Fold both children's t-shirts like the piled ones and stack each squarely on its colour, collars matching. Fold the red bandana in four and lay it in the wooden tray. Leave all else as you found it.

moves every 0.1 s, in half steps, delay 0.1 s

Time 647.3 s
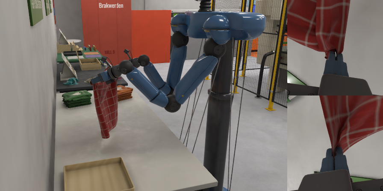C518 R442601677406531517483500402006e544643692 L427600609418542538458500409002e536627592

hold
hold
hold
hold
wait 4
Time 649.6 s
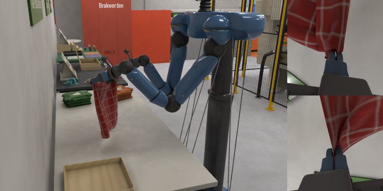C518 R442601677406531517483500402006e544643692 L427600609418542538458500409002e536627592

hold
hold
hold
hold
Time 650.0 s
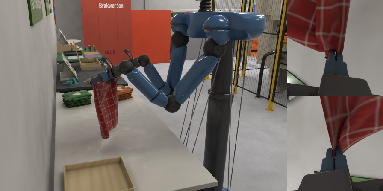C518 R442601677406531517483500402006e544643692 L427600609418542538458500409002e536627592

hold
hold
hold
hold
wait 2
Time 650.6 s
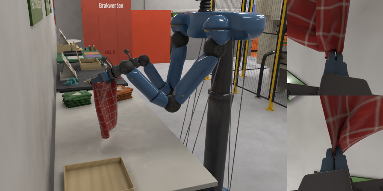C518 R442601677406531517483500402006e544643692 L427600609418542538458500409002e536627592

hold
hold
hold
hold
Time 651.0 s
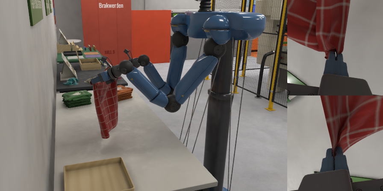C518 R442601677406531517483500402006e544643692 L427600609418542538458500409002e536627592

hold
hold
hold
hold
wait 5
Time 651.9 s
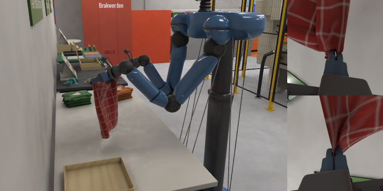C518 R442601677406531517483500402006e544643692 L427600609418542538458500409002e536627592

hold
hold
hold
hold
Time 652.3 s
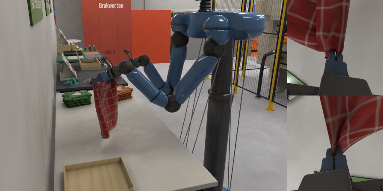C518 R442601677406531517483500402006e544643692 L427600609418542538458500409002e536627592

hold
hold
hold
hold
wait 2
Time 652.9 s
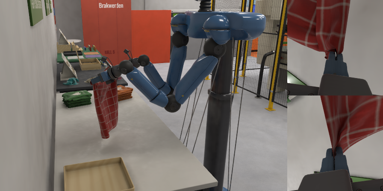C518 R442601677406531517483500402006e544643692 L427600609418542538458500409002e536627592

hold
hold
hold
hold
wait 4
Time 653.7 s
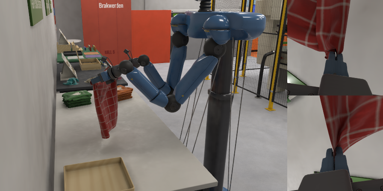C518 R442601677406531517483500402006e544643692 L427600609418542538458500409002e536627592

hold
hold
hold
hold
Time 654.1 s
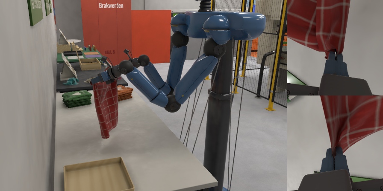C518 R442601677406531517483500402006e544643692 L427600609418542538458500409002e536627592

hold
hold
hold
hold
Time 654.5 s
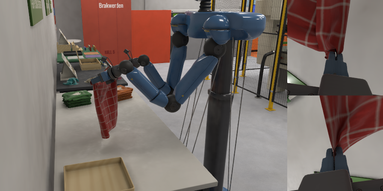C518 R442601677406531517483500402006e544643692 L427600609418542538458500409002e536627592

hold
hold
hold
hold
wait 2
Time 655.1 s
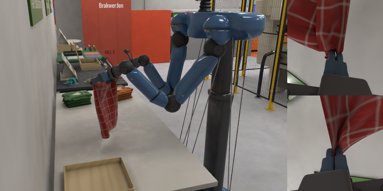C518 R442601677406531517483500402006e544643692 L427600609418542538458500409002e536627592

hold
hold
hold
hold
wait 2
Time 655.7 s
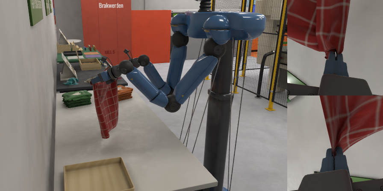C518 R442601677406531517483500402006e544643692 L427600609418542538458500409002e536627592

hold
R501498502 L500500500500502500500
L499500498500506500500
R498498507500498500500 L496498495501512502500
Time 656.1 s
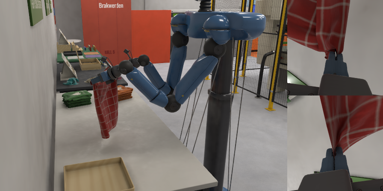C518 R442601678406531517483500402006e544643692 L427601609418542539457500410002e536627592

R497498510 L493498494501516502500
R497498510 L492498495503520501500
R497498510499498498500 L494498496503520501500
R497498510 L493496494501520502500
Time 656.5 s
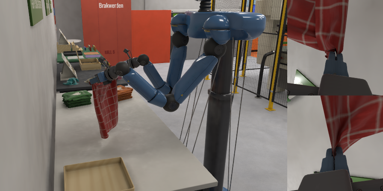C518 R442600679406531515484500401006e544643693 L425600608424541550446501416002e533625588

R498496511 L493498494501520502500
R498496511500498500500 L493498494501520502500
R499498509499498498500 L493498494500520500500
R499498509499498498500 L493496494500520500500
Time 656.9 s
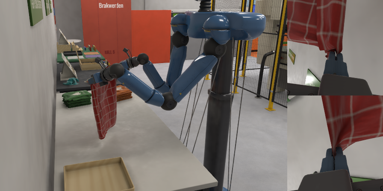C518 R441600682406532514485500401006e543643693 L423600607431540561434500425002e530621585

R498498511 L495498493503520501500
R496498512500498500500 L495498493503520501500
R498498511 L495498493501520502500
R497496510499498498500 L495498493501520502500
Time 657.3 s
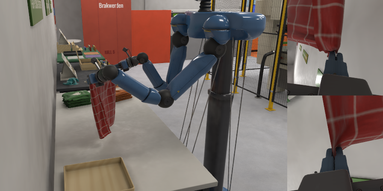C518 R440600684406533512487499401006e542643694 L422599605442538572423501436002e525616581

R497498510 L495498493501518502500
R499498509 L495498493500514500500
R500500506502500499500 L496498495500508500500
hold
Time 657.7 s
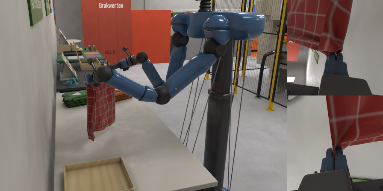C518 R440599685407534511488499401006e542643694 L421599604451537579415501447002e521611578

L501500497498500501500
hold
hold
hold
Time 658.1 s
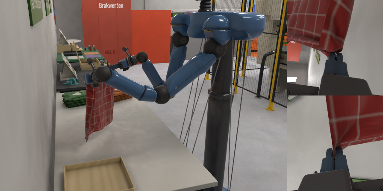C518 R440599686407534511488500401006e541643694 L421599604451537579415500448002e520610577

hold
hold
hold
hold
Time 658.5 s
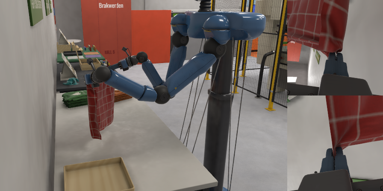C518 R440599686407534511488500401006e541643694 L421599604451537579415500448002e520610577

hold
hold
hold
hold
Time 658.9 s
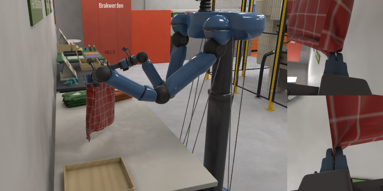C518 R440599686407534511488500401006e541643694 L421599604451537579415500448002e520610577

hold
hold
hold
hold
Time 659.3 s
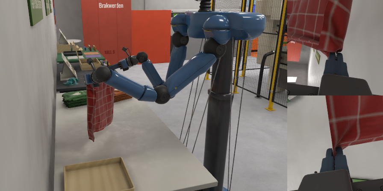C518 R440599686407534511488500401006e541643694 L421599604451537579415500448002e520610577

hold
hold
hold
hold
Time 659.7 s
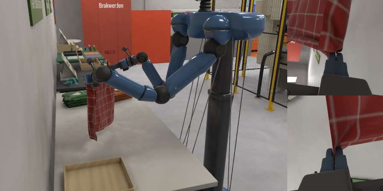C518 R440599686407534511488500401006e541643694 L421599604451537579415500448002e520610577

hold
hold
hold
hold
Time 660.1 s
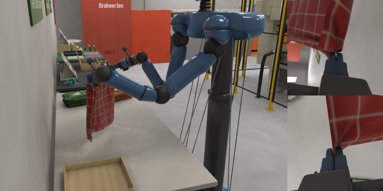C518 R440599686407534511488500401006e541643694 L421599604451537579415500448002e520610577

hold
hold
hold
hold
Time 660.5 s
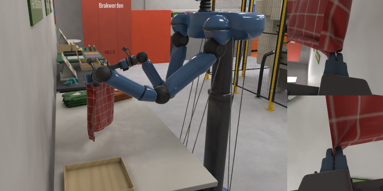C518 R440599686407534511488500401006e541643694 L421599604451537579415500448002e520610577

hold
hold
L500500500497500503500
L501500504496502506500
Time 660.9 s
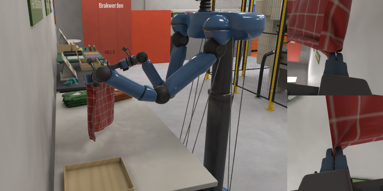C518 R440599686407534511488500401006e541643694 L421599604451537579415500448002e520610577

L502500506491506510500
R501500502 L502500506486510514500
L503500507481512518500
R499502503500502500500 L503500507479514523500
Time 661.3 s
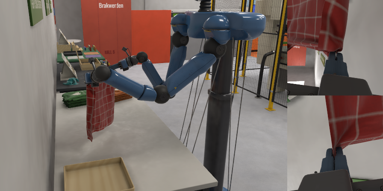C518 R440599686407534511488500401006e541643694 L421600606453539579412489453002e520609578

L503500507478516526500
R499500503 L501502508478518526500
R500500504 L501502508477518524500
R500502504 L503502507479518523500
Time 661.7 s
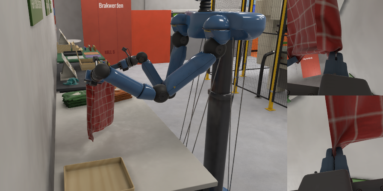C518 R439600686407534512487500401006e542643694 L422600607455544578412465468002e519608579

R500502504501502502500 L503500507479518523500
L502500506480518525500
R501500502 L502500506480518525500
R500502504 L504500505479518523500
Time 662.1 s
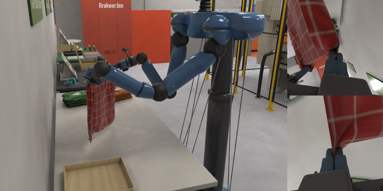C518 R439600687407533513486500401006e542643695 L422600609457548577417446487002e517607580

L502500506479520523500
R500500504 L502502506479520523500
R500500504500502500500 L502502506479520523500
R500502504 L501502504481520522500
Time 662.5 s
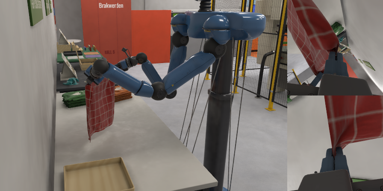C518 R439601688407533513486500401006e543643695 L422601610459553575428431509002e516606581

L501500504481520522500
R501502504 L501500504481522522500
R500502504501500502500 L501500504480522521500
R500500504501502502500 L503502503482522520500
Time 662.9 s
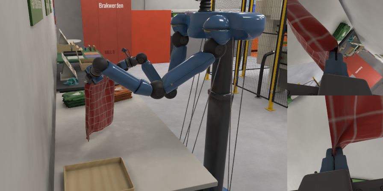C518 R439601689407533514485500401006e543643695 L423601611462557573444423531002e515604582

R500500504 L503502503483522522500
R500500504 L501502504483522522500
R500502504 L501500502482522520500
R500502504 L501500502482522520500
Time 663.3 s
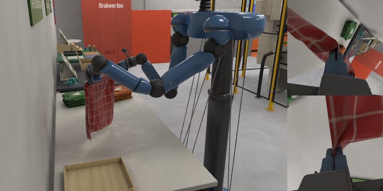C518 R438601690406532515484500401006e544643695 L423602612465561571463421549002e514603582

R500502506 L501500502482522520500
R500500506500502500500 L503502503482524520500
R502500506 L503502501484524519500
R501500504 L502502499484524519500
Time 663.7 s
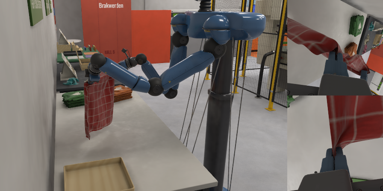C518 R438602691407532515484500401006e544643696 L423602612468565569485425564002e512601583

R500502504501500502500 L502500499484524519500
R500502504 L500500500484524519500
R500500506 L500500500483524517500
R500500506500502500500 L502500499485524517500
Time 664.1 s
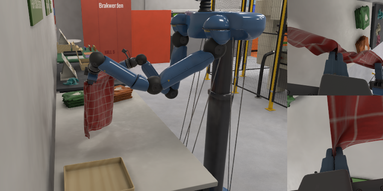C518 R438602692406532516484500401006e545643696 L423603612470569566508433574002e511599584

R500500506 L502500499485524517500
R500502504 L501500497485524517500
R500500504 L499500498488522513500
R500500506 L501502497491518510500
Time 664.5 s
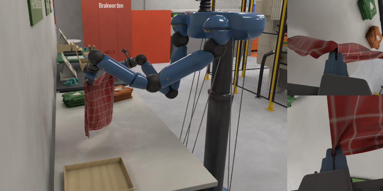C518 R438603693407532516483500401006e545643696 L423603612474573563530444577002e510597585

R501500504501502502500 L501500497494512507500
R501500504 L500500496495506504500
R501500502500500500500
hold
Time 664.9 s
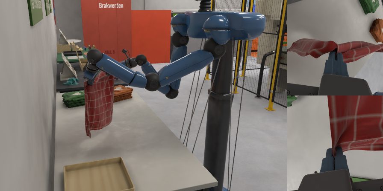C518 R438603694406531517482500402006e546643696 L423603611476574562538449577002e509595585

L500498500
hold
hold
hold
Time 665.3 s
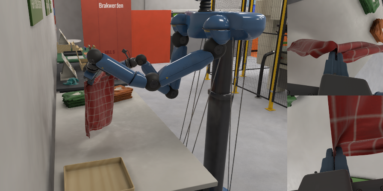C518 R438603694406531517483500402006e546643697 L423603611475575562538449577002e509595585

hold
hold
hold
hold
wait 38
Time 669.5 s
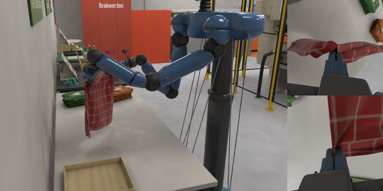C518 R438603694406531517482500402006e546643697 L423603611475575562538449577002e509595585

hold
hold
hold
hold
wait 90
